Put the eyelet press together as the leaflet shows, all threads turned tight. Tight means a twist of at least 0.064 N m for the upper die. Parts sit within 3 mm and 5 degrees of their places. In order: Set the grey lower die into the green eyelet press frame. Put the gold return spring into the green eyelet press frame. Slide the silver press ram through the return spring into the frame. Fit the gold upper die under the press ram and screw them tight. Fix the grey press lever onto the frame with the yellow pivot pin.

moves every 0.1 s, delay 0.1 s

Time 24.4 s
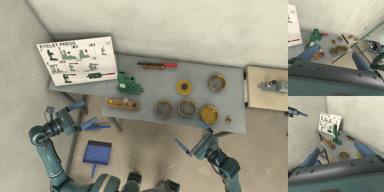C571 R551709280439534571569480569110e611748202 L446707300579530553561464429110e415744218

hold
B501499503
B505498511
B511497522
B516495533
B521493544
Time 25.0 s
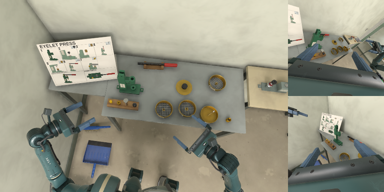C571 R549708284436534569566479572110e611748207 L443707300577530557564464432110e415744216

B525492553
B529491561
B533490568
B535489573
B537489577
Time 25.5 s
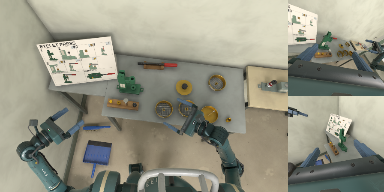C571 R535708302422534553549479585110e613748238 L428707294562530572578464448110e419744207

B538489579
B538489580
B537489578
B536490575
B534490570
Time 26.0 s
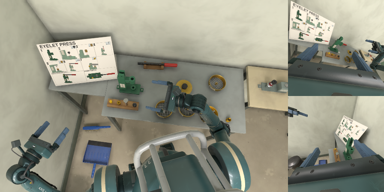C571 R510709321410534528521480596110e604748283 L411707282538530587589464473110e428744196

B531490566
B528491559
B524493550
B519494540
B514495529
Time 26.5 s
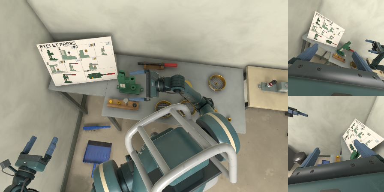C571 R489709330406534507500480598110e587748315 L400707270518530594593464494110e436744189

B509497519
B504499509
hold
hold
hold
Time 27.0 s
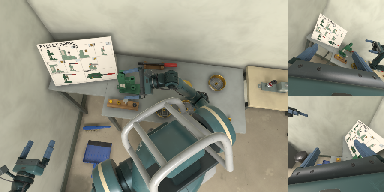C571 R484709331406534502495480598110e581748323 L398707267513530595593464498110e439744188

hold
hold
hold
R497507505500499500460
R494516511500498499460
R494529512499496497460
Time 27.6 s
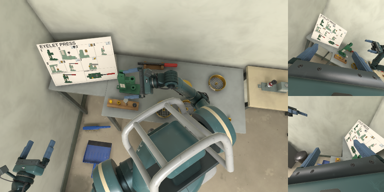C571 R483711332406535501494479598104e582749323 L399707267513530595593464498110e439744188

R498540510498493495460
R504550506497490493460
R509557503497487491460e519501493
R513559499497486490468e517500493
R515559496497486490500e515499495
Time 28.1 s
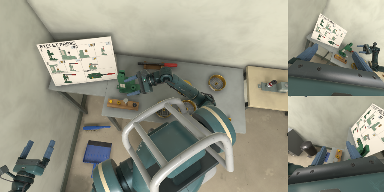C571 R484735336412545484475486596059e590750320 L399707267513530595593464498110e439744188

R517560495497486490500e512500495
R517560495497486491500
R515556495497487492500
R512553495498490493500
R507545495499494496500
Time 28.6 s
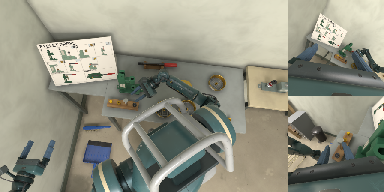C571 R493767333428557460450497587040e595749317 L399707267513530595593464498110e439744188

R502538495499496498500
R497527495
R495517496
R497508498
hold
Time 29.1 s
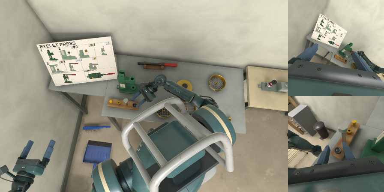C571 R493783331432558456446500584040e593751315 L399707267513530595593464498110e439744188

R499500500
hold
hold
R500500500
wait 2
R498507499
R497514498
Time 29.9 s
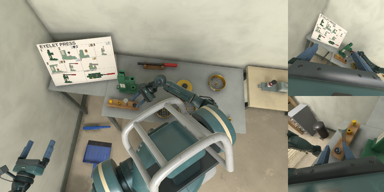C571 R493783331432559456446500584040e593752315 L399707267513530595593464498110e439744188

R496517497e494505493
R497517498e494505493
R498514499
R500510499
R500506500
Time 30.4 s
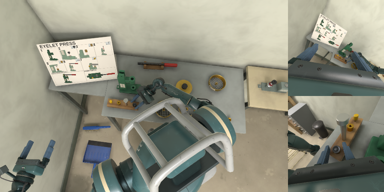C571 R491791330432558456446500584040e590754312 L399707267513530595593464498110e439744188

R500502500
hold
R500500500500500499460
hold
hold
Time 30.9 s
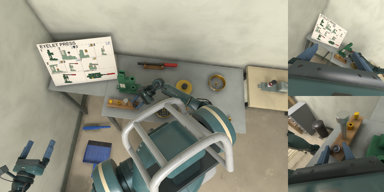C571 R491792330432559456446500584036e590754312 L399707267513530595593464498110e439744188

hold
hold
hold
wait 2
R500491500
R501482502501501500500
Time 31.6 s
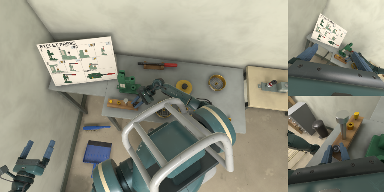C571 R491792330432559456446500584024e590754312 L399707267513530595593464498110e439744188

R505480509501503500500
R510483516500506500500
R515488525500511500500
R519491533500516499500
R522494538500520499500e520496493
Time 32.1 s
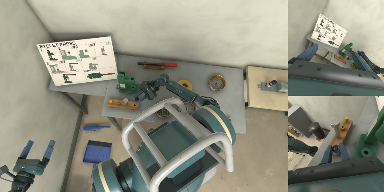C571 R496784338428560466457500590024e596751314 L399707267513530595593464498110e439744188

R522495540500521500500e518497491
R519496536500519501500
R516497532500516501500
R509499526499512501500
R502500521500508501500
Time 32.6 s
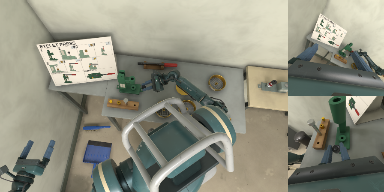C571 R506781358420559492490500599024e604750311 L399707267513530595593464498110e439744188

R490503511500504500500
R480506503
R478506499
R484504499
R491502499
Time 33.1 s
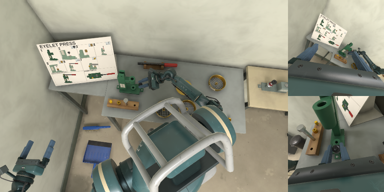C571 R499783361419559496495500600024e599751312 L399707267513530595593464498110e439744188

hold
R500500500
hold
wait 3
R493501500
R486503499
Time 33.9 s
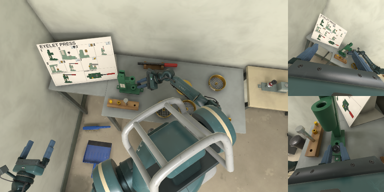C571 R498784361419559496495500600024e597751313 L399707267513530595593464498110e439744188

R482504499501500500500
R482504499
R485506499
R489507499
R494504499
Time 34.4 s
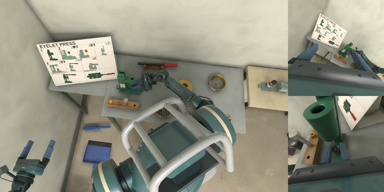C571 R489787361419559496495500600024e590753314 L399707267513530595593464498110e439744188

hold
R500500500
R500500500500500501500
hold
hold
R500500500
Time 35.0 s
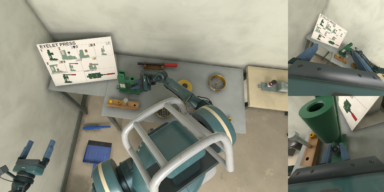C571 R488787361419558496495499600024e589753314 L399707267513530595593464498110e439744188

R500502500
R500505500
R500506500
R500506500
R500506500
R500505500
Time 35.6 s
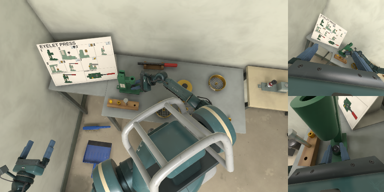C571 R488790361419558496495500600024e588753313 L399707267513530595593464498110e439744188

R500505500
hold
hold
R501500500500500499512
hold
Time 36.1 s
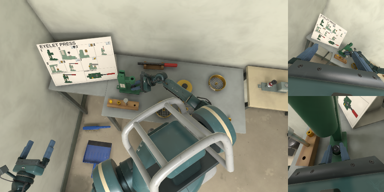C571 R488791361419558496495500600024e588754313 L399707267513530595593464498110e439744188

R500501501
Re497502497
hold
R505496500
R512491500500500500504
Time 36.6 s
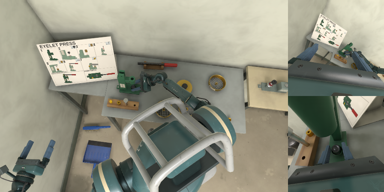C571 R488792361419559496495500600036e587754312 L399707267513530595593464498110e439744188

R520487500
R526484499
R537484497499502499500
R548484493498504498500
R555484491498506497500
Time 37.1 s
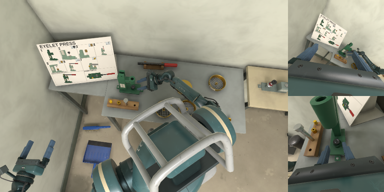C571 R500785360420560497496500600040e599751311 L399707267513530595593464498110e439744188

R560485489497509495500e552481477
R562486489495512494500e551476474
R561487489494515493500e549471472
R560488489495516492500e544468470
R560488489495516492500e539468465
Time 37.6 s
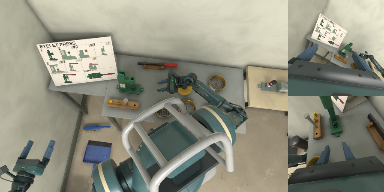C571 R532776355426567508516506599040e627740299 L399707267513530595593464498110e439744188

R560487490495517493500e531470460
R561487490496518494500e523474453
R561488490496519494500e514480447
R561488489497519494500e501492442
R561489488497519494500e484510437
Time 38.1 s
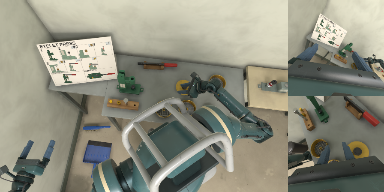C571 R564769349440577523546510588040e642725276 L399707267513530595593464498110e439744188

R562491486498519495500e469522439
R561493484498520495500e463522446
R560495482498520495500e461519455
R559499479499520496500e459517461
R558503475500521497500e458514465
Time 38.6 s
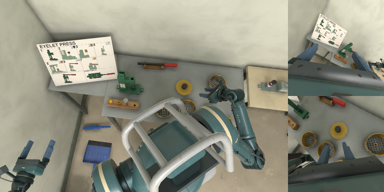C571 R596763341459582539574506566040e628732246 L399707267513530595593464498110e439744188

R554507471500521497500e461506466
R551511467501521498500e456508471
R547518463502520498500e453507473
R540523460502518498500e457500475
R536526460501514499500e468493478
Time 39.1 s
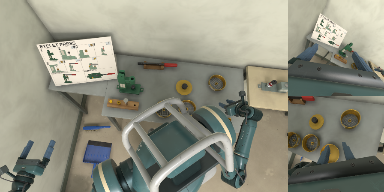C571 R624767325479583552594502535040e605737229 L399707267513530595593464498110e439744188

R531526464501509500500e482487481
R525526472501506500500e492488486
R517526482
R509523493500502499500e500499499
R503518501e502500501
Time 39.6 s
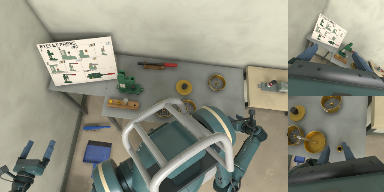C571 R640781309489582556598500519040e596733221 L399707267513530595593464498110e439744188

R500512502
hold
hold
hold
hold
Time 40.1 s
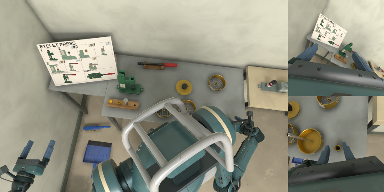C571 R640786309490582557598500518040e596733221 L399707267513530595593464498110e439744188

R500506502
R500513504
R500516504
R500516503e503502503
R499517501
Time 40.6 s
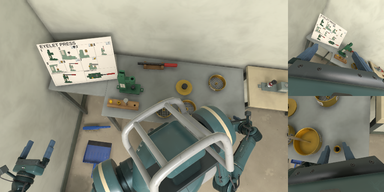C571 R641791310490582557598500518040e596735223 L399707267513530595593464498110e439744188

R500516500
R500512500
R500508500
R500505500
hold
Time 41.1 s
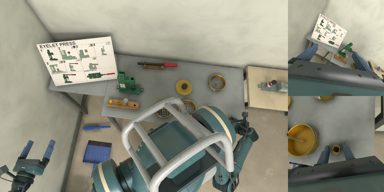C571 R640798310490582557598500518040e597737224 L399707267513530595593464498110e439744188

R500500500
R500499500500500500481
hold
hold
hold
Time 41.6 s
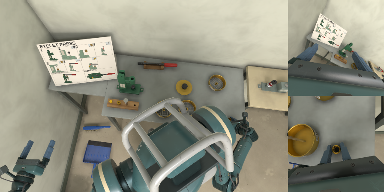C571 R640798311490582557598500518025e597737224 L399707267513530595593464498110e439744188

R500501500500500500494
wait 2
R499492501
R498482505500499500500
R494476517500498500500
R489474530499497500500
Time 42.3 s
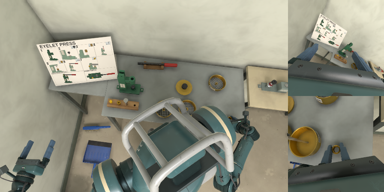C571 R640793312490582556598500519024e597736224 L399707267513530595593464498110e439744188

R482475541498494500500
R475476546498490499500e526509524
R465478543498487499500
R457479537498484499500
R451480532498483499500
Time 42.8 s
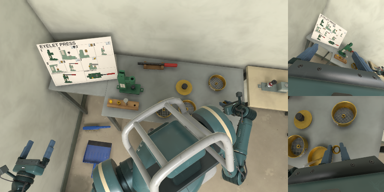C571 R626780334482584551594499535024e609738233 L399707267513530595593464498110e439744188

R448481528499483500500
R445482525499483500500
R443482524499483500500
R442482522499483500500e513511545
R442483521500484501500
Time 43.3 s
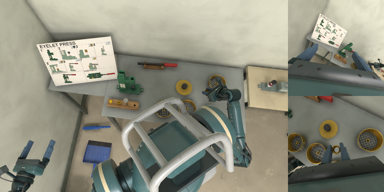C571 R596770348468586540578499563024e621742251 L399707267513530595593464498110e439744188

R441483520500485502500
R440483519500486501500
R439482519500486501500
R440482520501487502500
R440483520501488502500e481505561
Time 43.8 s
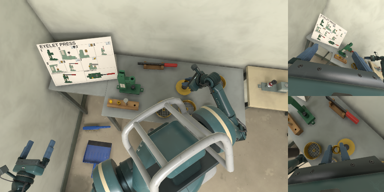C571 R564761359458585530558500581024e623746281 L399707267513530595593464498110e439744188

R438482519501488502500e472505560
R437482517501489502500e465503556
R436483515501490503500e459501550
R435483511501491503500e453500543
R434483507501492502500e449498537
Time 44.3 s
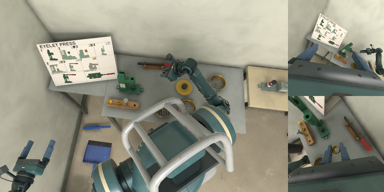C571 R530752368450584522541500591024e607748312 L399707267513530595593464498110e439744188

R433485501501493502500e447498529
R434487494501494502500e448498521
R442490488501496502500e454499512
R450495484
R462503486500499501500
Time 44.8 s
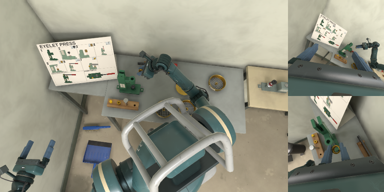C571 R498746366446582518532499595024e581746326 L399707267513530595593464498110e439744188

R471508490
R484512494
R495513498
R500509499
R500504500
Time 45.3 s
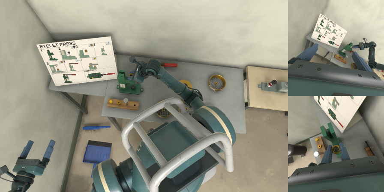C571 R488751362446582518531500595024e573747325 L399707267513530595593464498110e439744188

hold
hold
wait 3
R500503500
R501507499
R501509499500500501500
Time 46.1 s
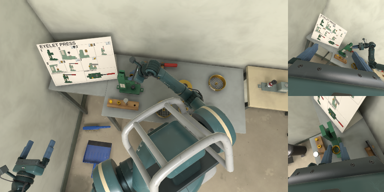C571 R487752362446582518531500595024e573748324 L399707267513530595593464498110e439744188

R500507500
R500504500
R500502500
hold
hold
R500500500500500500512
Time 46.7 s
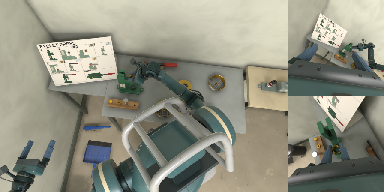C571 R488755362445582518531500595024e575749323 L399707267513530595593464498110e439744188

hold
hold
hold
R503496499
R507489498e501499500
